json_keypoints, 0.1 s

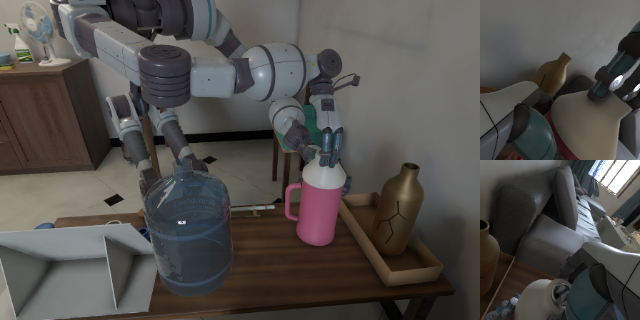R 755 230 300, 2 1 -100, 71 -70 1, 54, tips 21 19 153, 30 94 155, 6 92 154. L 745 246 186, 55 -77 -33, -81 -58 0, 110, tips 22 10 153, 29 -121 155, 6 -121 155. Camera 1177 -388 696, -70 51 -50, 60 80 -2
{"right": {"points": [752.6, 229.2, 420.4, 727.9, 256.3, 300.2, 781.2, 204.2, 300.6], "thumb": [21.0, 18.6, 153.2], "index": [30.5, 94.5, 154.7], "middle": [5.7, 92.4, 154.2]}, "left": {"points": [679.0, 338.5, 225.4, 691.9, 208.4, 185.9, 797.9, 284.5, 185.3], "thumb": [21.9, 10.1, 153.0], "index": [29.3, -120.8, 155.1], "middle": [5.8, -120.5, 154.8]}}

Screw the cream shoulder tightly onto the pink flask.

{"right": {"points": [752.5, 230.7, 420.2, 735.5, 254.5, 300.1, 771.9, 207.3, 300.4], "thumb": [26.2, 56.4, 144.2], "index": [29.4, 70.0, 149.4], "middle": [6.3, 79.7, 150.8]}, "left": {"points": [678.9, 338.0, 225.3, 698.2, 212.3, 185.5, 791.9, 279.9, 185.3], "thumb": [22.4, -24.6, 157.2], "index": [28.8, -95.2, 157.3], "middle": [5.7, -106.3, 154.6]}}
